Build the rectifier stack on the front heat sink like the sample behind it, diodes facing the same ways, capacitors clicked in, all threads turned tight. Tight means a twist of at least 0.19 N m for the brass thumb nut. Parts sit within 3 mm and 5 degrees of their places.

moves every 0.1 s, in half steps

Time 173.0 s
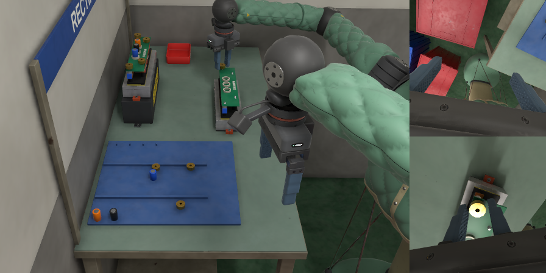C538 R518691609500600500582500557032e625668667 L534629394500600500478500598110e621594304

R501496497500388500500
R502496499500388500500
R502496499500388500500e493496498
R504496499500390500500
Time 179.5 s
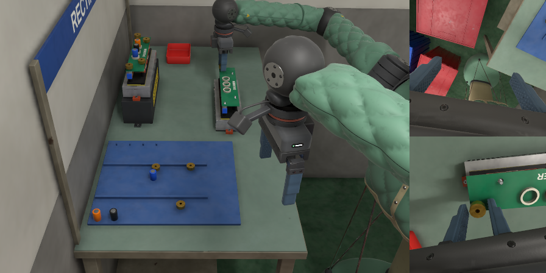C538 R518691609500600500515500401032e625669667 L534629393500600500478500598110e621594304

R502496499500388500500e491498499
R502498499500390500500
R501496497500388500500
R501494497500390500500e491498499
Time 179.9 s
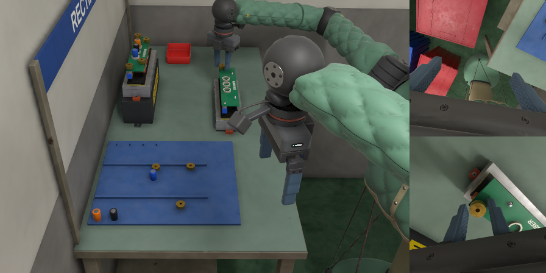C538 R517691609500600500583500444032e625668667 L534629394500600500478500598110e621594304

R504496499500392500500
R502496499500392500500
R502498499500388500500e491498499
R501496497500388500500
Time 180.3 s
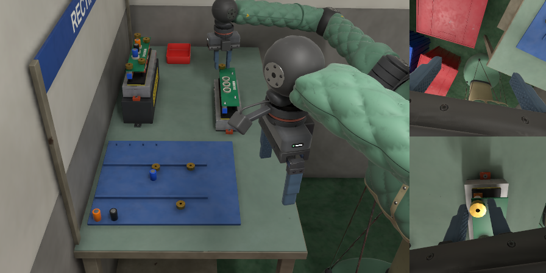C538 R517691609500600500595500532032e625669667 L534629393500600500478500598110e621594304

R504496499500392500500
R504496499500392500500e493498498
R502496499501390502500
R502496499501390502500
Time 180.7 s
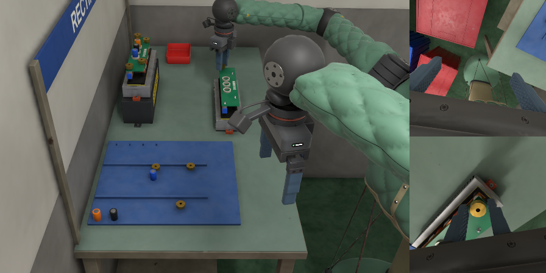C538 R517691609499600500543500590032e625669666 L534628394500600500478500598110e621593304

R504498499502388499500e491498499
R501496497502402499500
R501496497500418500468
R504496499500446500500
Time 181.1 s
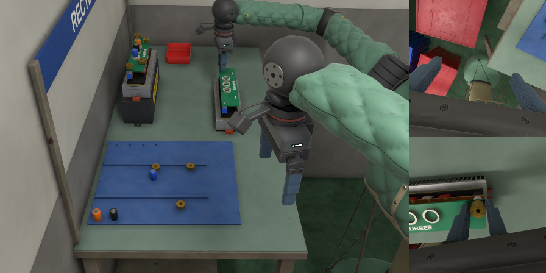C538 R517691609500600500483500599026e625669667 L534629393500600500478500598110e621594304

R504496499500476500500
hold
hold
R504496499500518500500
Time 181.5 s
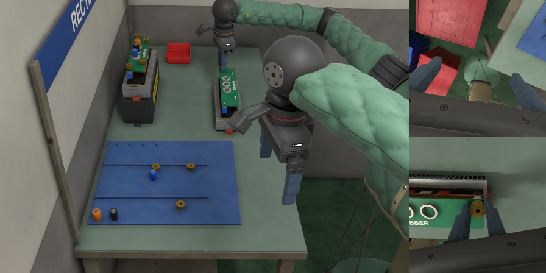C538 R517691609500600500474500597023e625669667 L534629394500600500478500598110e621594304

R504496499500544500500e491500499
R504496499500572500500
R504496499500596500500
R504496499500608500500e491496499
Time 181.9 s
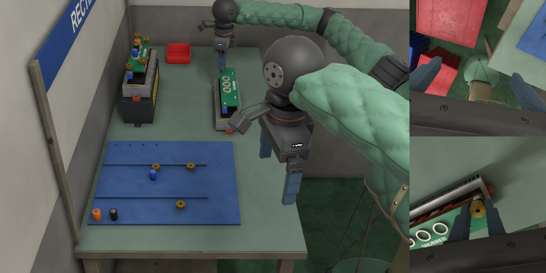C538 R517691609500600500520500598023e625669667 L534629393500600500478500598110e621594304

R504496499500612500500
R503496497500614500500
R503496497500612500500e491496499
R503496497500610500500
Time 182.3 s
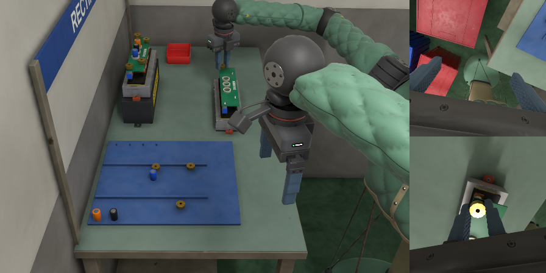C538 R517691609500600500585500552023e625669667 L534628394500600500478500598110e621594304

R504496499500610500500
R504496499500612500500e493498498
R503496497500614500500
R503496497500614500500
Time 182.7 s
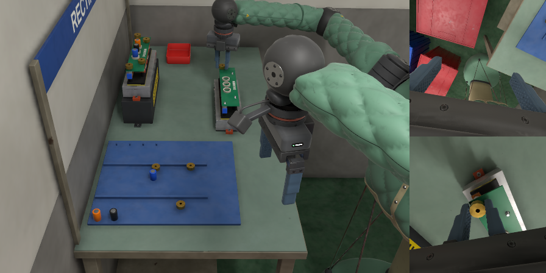C538 R518691609500600500597500475023e625669667 L534628394500600500478500598110e621594304

R503496497500612500500e491498499
R503496497500612500500
R503496497500614500500
R501496497500610500500e494498500
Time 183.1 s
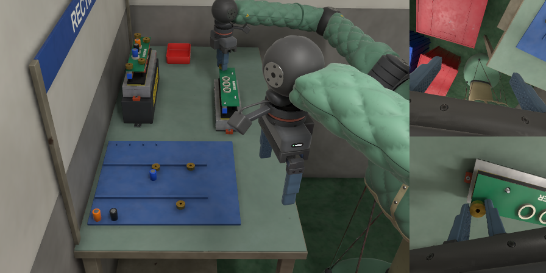C538 R518691609500600500548500412023e625668667 L534629394500600500478500598110e621594304

R501496497501610502500
R501496497501614502500
R501496497500612500500e494496500
R502496499500612500500
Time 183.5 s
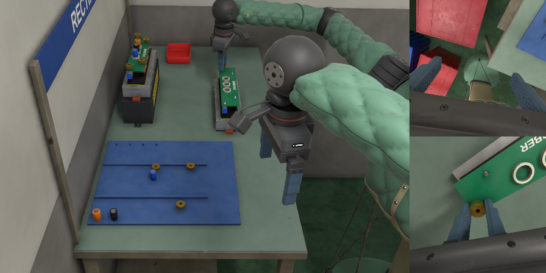C538 R518692609500600500460500408023e625669667 L534629393500600500478500598110e621594304

R502496499500610500500
R501496497500610500500e494498500
R501496497500612500500
R502496499500612500500
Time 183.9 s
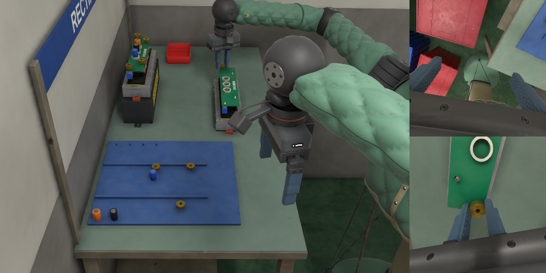C538 R518692609500600500406500466023e625669667 L534629394500600500478500598110e621594304

R502496499500610500500e494498500
R502496499500610500500
R502496499500610500500
R502496499500600500500e493496498
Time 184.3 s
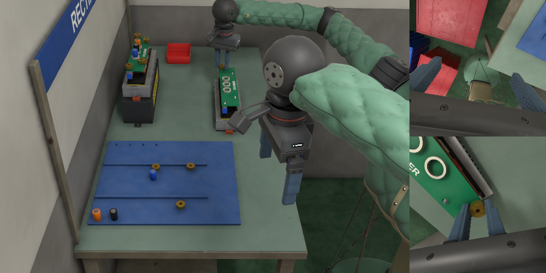C538 R517692609500600500407500536023e625668667 L534629393500600500478500598110e621595304

R502496499500582500500
R502496499500556500500
hold
R504496499500506500500
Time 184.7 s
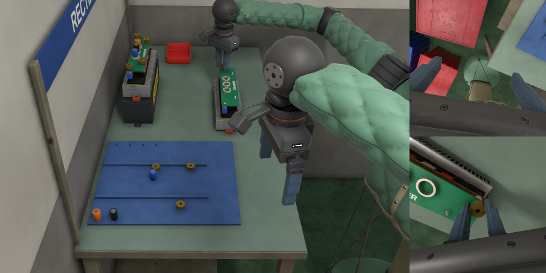C538 R517692609500600500429500570023e625668667 L534629393500600500478500598110e621594304

hold
hold
R504496499500498500510
R502496499500498500509
hold
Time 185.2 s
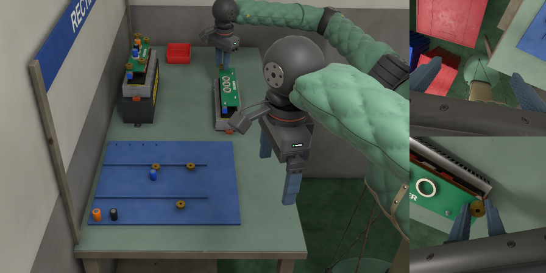C538 R517692609500600500429500570023e625668667 L534629393500600500478500598110e621594304

hold
hold
R503498497500484500500
R503496497500458500500
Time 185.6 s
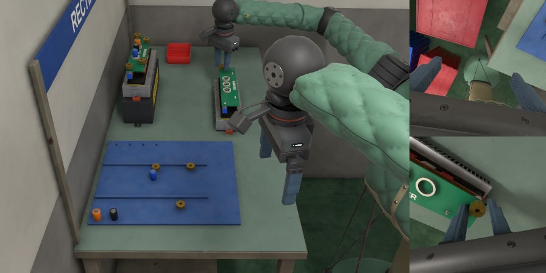C538 R517692609500600500426500567032e625668667 L534629394500600500478500598110e621594304

R504496499500428500500e491500499
R502496499501404502500
R502496499501394502500
R502494499502392499500e491496499
